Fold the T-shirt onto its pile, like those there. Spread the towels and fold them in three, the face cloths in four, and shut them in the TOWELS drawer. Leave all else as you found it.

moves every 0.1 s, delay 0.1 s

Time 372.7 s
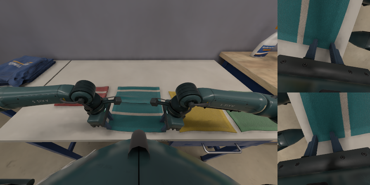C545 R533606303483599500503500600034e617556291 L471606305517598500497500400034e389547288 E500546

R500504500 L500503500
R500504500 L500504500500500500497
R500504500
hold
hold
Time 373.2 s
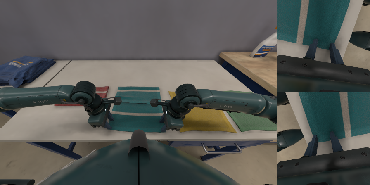C545 R533607303483598501503500600034e617557291 L471607306517598500497501400034e389548288 E500546

R500503501500500500497 L500503500499500500497
L500503501
R500503502500500500493 L500503502500500500495
R500503502 L500503503
R500503503499500500496 L500503502499500500495
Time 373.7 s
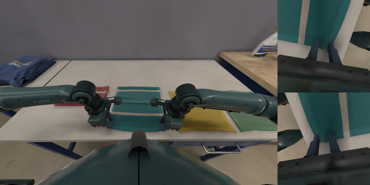C545 R533607303483598501503499600026e617557291 L471607306517598500497501400026e389547288 E500546

L500503503
R500503503500500500495 L500503503500500500496
R500503503 L500504503
R500503502499500500496 L500503502500500500495
R500503503 L500503503
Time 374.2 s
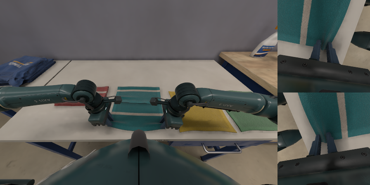C545 R533607305483598501503499600013e617557291 L471607307518598500497501400014e389548288 E500546

R500503503500500500496 L500503503499500500496
R500503503 L500503503
R500503502500500500497 L500503503500500500497
R500503503 L500503503
R500503503 L500503503
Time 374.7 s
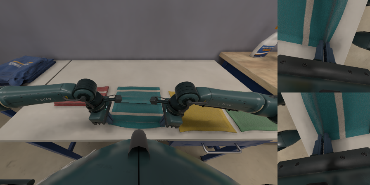C545 R533607306483598501503499600005e617557291 L471607308518598499497500400005e389547289 E500546

R500503503 L500504504
L500503503
R501503502500500500490 L500503502500499500490
hold
L500503501500500500500
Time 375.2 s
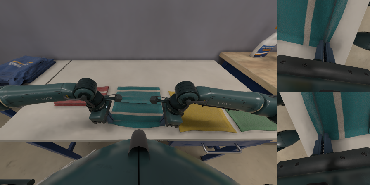C545 R533607307483598501503499600004e617557291 L471607309518598500497500400004e389547289 E500546

R500504501
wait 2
R500499501499499500500 L500499501500499500500
R500493502499498500500 L500493503500498500500
R500486505500497500500 L500486505500498500500
R500481507499497500500 L500481507500497500500
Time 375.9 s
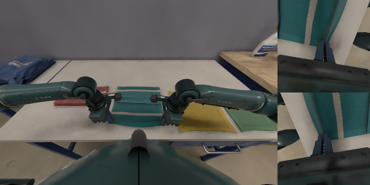C545 R533605307483598500501500600004e617556291 L471604310518598500499500400004e389547289 E500546

R500479512 L501479511499498500500
R501479516498499500500 L501479516498499500500
R501481519496500500500 L501482520496500500500
R501483522495500500500 L501484522495500500500
R500486524495500500500 L501487523495500500500
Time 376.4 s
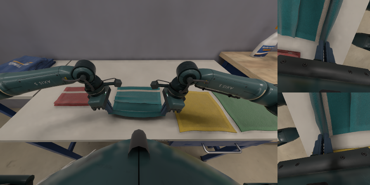C545 R534594315482598495500505600004e615551294 L471594317518598496501496400004e391543292 E500546

R501489524495499500500 L501489524495500500500
R501491525494499500500 L501491525495500500500
R501493526494500500500 L502493526495500500500
R501495527495500500500 L502495527495499501500
R501497527495500500500 L501498526494499501500
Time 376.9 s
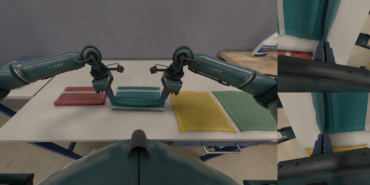C545 R534589329482597485499515599004e609549300 L472589331518597486501486401004e398541298 E500546

R501499527495500500500 L501500526494500500500
R500501527495500500500 L501501527495500500500
R501503527495500499500 L501502527495500500500
R501504527494500499500 L501504526495500500500
R501506527494500500500 L501507526494500500500
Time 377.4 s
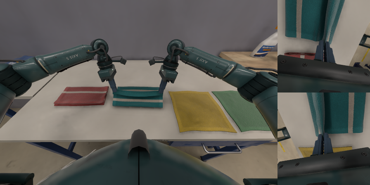C545 R535589343483595475499525597004e600548306 L473589345518595476501475403004e408541305 E500546

R500509525494500500500 L501510525494500500500
R500512524494500500500 L501513523494500500500
R501515522493500500500 L501515521493500500500
R501517517493500500500 L501517516493500500500
R500518512493500500500 L501518512493500501500
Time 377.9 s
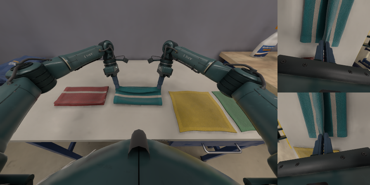C545 R536595356483591463499537593004e586548312 L473595358518591464500463407004e423544312 E500546

R500515507495500500500 L500515507494500501500
R500511503496500499500 L500511503496500500500
R500506501 L500507501
hold
hold
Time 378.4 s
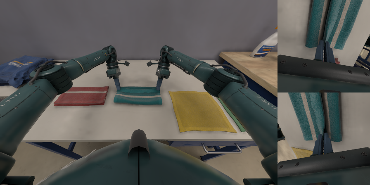C545 R535601358484588456499544590004e576550314 L473601360518589457501457410004e435547314 E500546

L500500500499500500500
hold
hold
R500500500500501500510 L500499500500500500510
R500499501501501500512 L500499500501500500512
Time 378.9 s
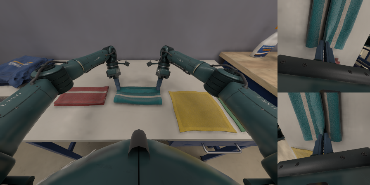C545 R535601358483589457499544590005e576550314 L473601360518588457501456410004e435547315 E500546

R500499502502500501500 L500499501503500500500
R500498504504500501508 L500499503504500500509
R500499508508500501500 L500499508508500500500
R500499513513500501500 L500499512513500500500
R500500517516501501500 L500500516516499499500
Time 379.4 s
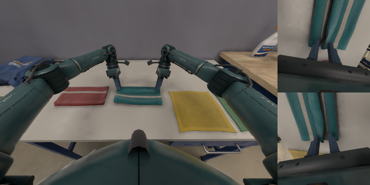C545 R535601361482592465499535594024e579550313 L473601362517592466500465406024e432546314 E500546

R500499518516501502504 L500500518516499498504
R501497515515501503500 L499498516516499497500
R501494511514501503500 L499493511514500496500
R502487506511501503500 L498486506510500497500e481492493
R503481502507500503504 L497481503507500497504e485490495
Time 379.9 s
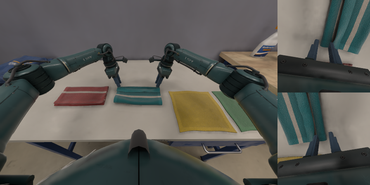C545 R536599369478597492500508600028e588549311 L473599370522597492501492400028e421545311 E500546

R505479499504500503500 L496479499504500497500e486491495
R504480496502500503500 L496480495502500498500e487491495
R505482492501500502500e513494495 L496482492502500498500
R505482488501500501500 L495483489
R504484485501500501500 L494485485501500499500
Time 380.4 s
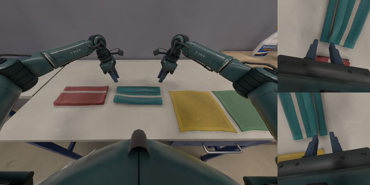C545 R538588367473596498500502600032e596546308 L471588368526597499501499400032e413539308 E500546

R505488483501500501500 L495488483
R505490484 L496489484500500499500
R504492485 L496491485
R503495488 L496494488
R502497491 L498497491
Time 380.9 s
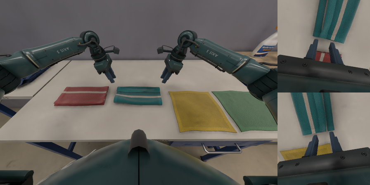C545 R540582359472596500500500600032e604544304 L468582360527596500501500400032e405537303 E500546

R501498495 L499499495
L500500498500500500500
L500500500
hold
R500501500500500500504 L500500500500500500504
R499502500503500499500 L501501500503499501500
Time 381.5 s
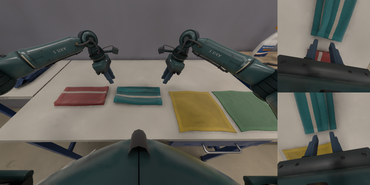C545 R541581357472596500500500600032e606544303 L468581358527596500501500400032e403537302 E500546

R497503499506501498507 L503503500506499503507
R496505499508502496500 L504505500508499504500
R495507499511502494506 L506506500511498505506
R495509499514502493500 L507508501514498507500
R494510499515502493505 L508509501515498508505
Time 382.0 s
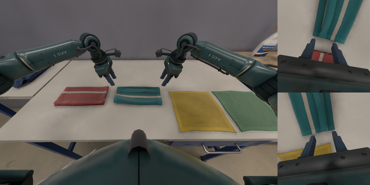C545 R539584356478597512501488599048e607544302 L470583358521597512503512401047e402536301 E500546

R494511499514501493500 L508510501514499507500
R494511499513501494503 L507511501513499506503
R495512499512500495500 L506512501512500505500
R496513500510500496500 L505512501510500504500
R497514500506500498500 L503513501506500502500
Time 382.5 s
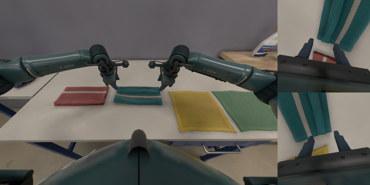C545 R536589356490593537500463593056e608546301 L474589359509593537501537407055e403537302 E500546

R498514500503500499500 L501514502502500501500
R500514501 L500515503
R500514503 L500514503
R500515504 L500514503
R500513506 L500513505501500500500
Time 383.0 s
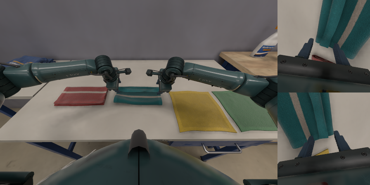C545 R535597357492590542500458591056e607549301 L474596360507591542501542409055e404540303 E500546

R500508510 L500509509
R500504513 L500504512
R500501514 L500501514
R499500514 L500500515
R500499515 L500499515
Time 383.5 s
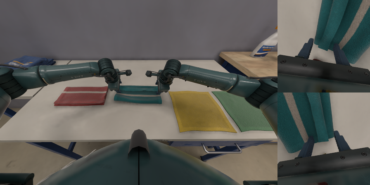C545 R535601362492590542499458591056e605551302 L474600365507590542501542409056e406542304 E500546

R500498515 L500498514
R500497515 L500497514
R500497514 L500497514
R500497515 L500497514
R499497515 L500498514
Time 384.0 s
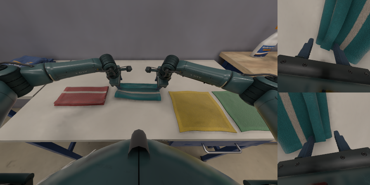C545 R535600370492591542499458591056e602550304 L474599372507590542501542409056e410542306 E500546

R500498515 L500498514
R500498514 L500498513
R500496512499500500500 L500496511499500500500
R500493509498500500494 L500493508498500500494
R500489505496500500500 L500489505496500500500
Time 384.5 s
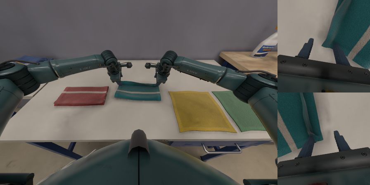C545 R535598377492591541499459591056e598550307 L474598379507591542501542409055e414542308 E500546

R499487501495500500491 L500487501494500500494
R500486499494500500500 L500486499493500500500
R500486498492500500496 L500486499493500500496
R501486497492500500500 L499486497492500500500
R501487495492499501497 L499487495492500499497
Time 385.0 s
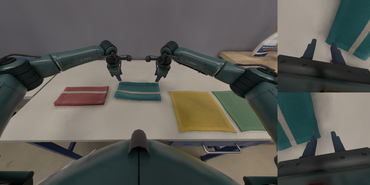C545 R535592378492595531500468595040e594546309 L474591380507595532501532405040e417538310 E500546

R502488492493499502500 L499488492493500498500
R502488490493499502500 L498490490493501497500
R503490488494500502500 L497492488494501497500
R503492487495500503497 L497493487495500497496
R503494487495499503500 L497493486495500497500
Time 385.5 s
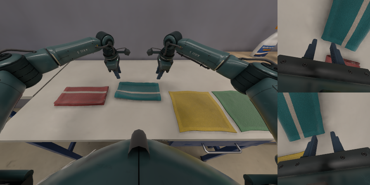C545 R536585374489598519499481598037e594542309 L473585376511598519501519402037e417536310 E500546

R503495486495499504500 L497494486495500497500
R503496485496499504500 L497496486496501496500
R504496485497500504500 L498496486497501496500
R503496486497500503500 L497497486497500496500
R503498486497500503497 L497498485497500496500
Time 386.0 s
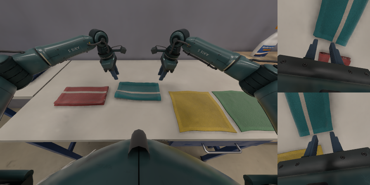C545 R538582366482598511499488599034e599543307 L472582368518598512501512401033e411536307 E500546

R503499486497499503500 L497499486497501497500
R503499488498499503500 L497499488498501497500
R502499491498500503500 L498500491
R502500494 L498500493499500498500
R501500496499500501500
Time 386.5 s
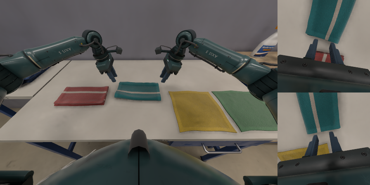C545 R539582359476597507499493600031e604544304 L470582362523597508501508400033e406537304 E500546

L500500499
hold
hold
hold
B500497500
B500494500
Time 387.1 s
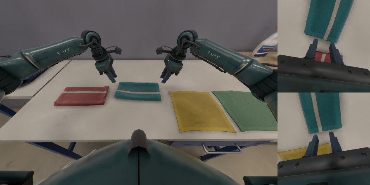C545 R539582358475597506500493600031e605544303 L470581361524597507501507400033e405537303 E500546

B499491500
B498489500
B497486500
R500500500 B497483501
B497480501
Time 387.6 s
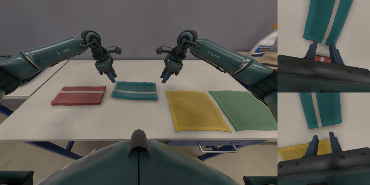C545 R539581358475597506500493600031e604544303 L470582361524597507501507400033e404537303 E500546

B497478500
B496476500
B495474500
B495471501
B495469501
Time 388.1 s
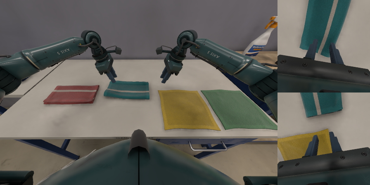C545 R539582358475597506500493600031e604544303 L470582361524597507501507400033e404537304 E500546

B495467500
B494466500
B494464501
B494463501
B494462501
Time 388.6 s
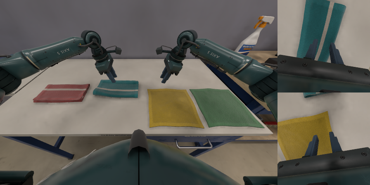C545 R539581358475597506500493600031e603544303 L470581361524597507501507400033e403537304 E500546

B494461500
B494461500
B493460501
B493460501
B493460501
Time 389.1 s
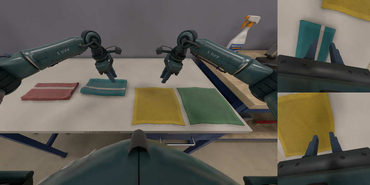C545 R539582358475597506500493600031e603544303 L470582361524597507501507400033e403537304 E500546

B494461500
B494460500
B494462501
B494462501
B494463501
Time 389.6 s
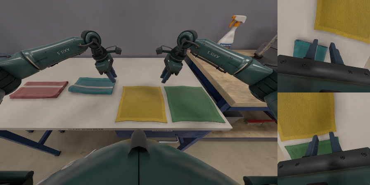C545 R539582358475597506500493600031e603544303 L470581361524597507501507400033e403537304 E500546

B494464500
B494466500
B494467501
B495469501
B495471501
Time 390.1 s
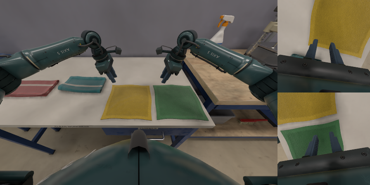C545 R539582358475597506500493600031e603544303 L470581361524597507501507400033e403537304 E500546

B496473500
B496476500
B496478500
B497480500
B497483500
